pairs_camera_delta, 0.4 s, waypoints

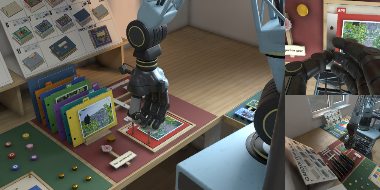R 11 74 1196, 0 86 50, 71 -36 61, 0, tips 0 -11 176, 30 7 178, 0 8 178, -30 7 178. Camera 747, 0 -86 -50

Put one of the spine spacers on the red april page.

position x=+0 y=+19 z=+10 rotation rx=-0.1 ry=+0.0 rz=+0.1 thumb thumb_x=+0 thumb_y=+9 thumb_z=-4 index index_x=+0 index_y=-5 index_z=-2 middle middle_x=+0 middle_y=-6 middle_z=-2 ring ring_x=+0 ring_y=-5 ring_z=-2
